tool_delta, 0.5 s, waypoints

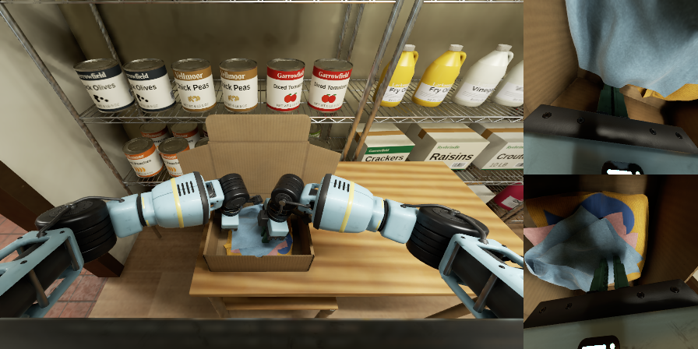R 11 579 320, -26 96 -5, 13 -2 -99, 11. L -118 597 377, -21 97 14, 10 16 -98, 2. Base. Head 0 44. Camera 1440, 0 69 72, 100 0 0

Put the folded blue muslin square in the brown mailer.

R500500500 L501488500516500500502 B500500500 E500500
